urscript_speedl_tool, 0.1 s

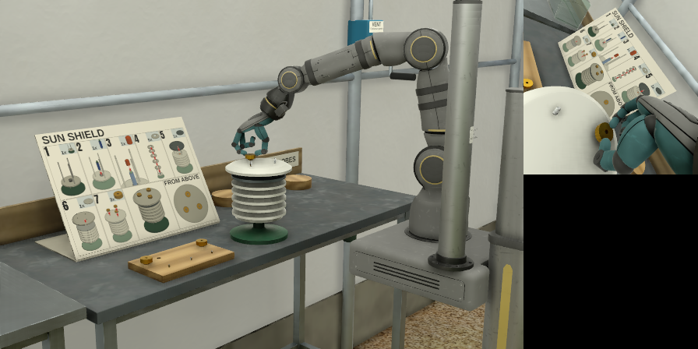R -27 324 1630, 1 100 0, -96 1 29, 10, tips 14 23 90, 15 54 92, 5 37 57. Base. Camera 1355, 0 22 98, 100 0 0

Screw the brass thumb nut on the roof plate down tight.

speedl(in_tool([0.003, -0.006, 0.000, -0.02, -0.02, 1.54]), a=5)
rq_move(255)
set_thumb([0.003, 0.013, -0.009])
set_index([0.002, -0.013, -0.010])
set_middle([0.000, 0.000, 0.000])
set_base([0.000, 0.000, 0.00])
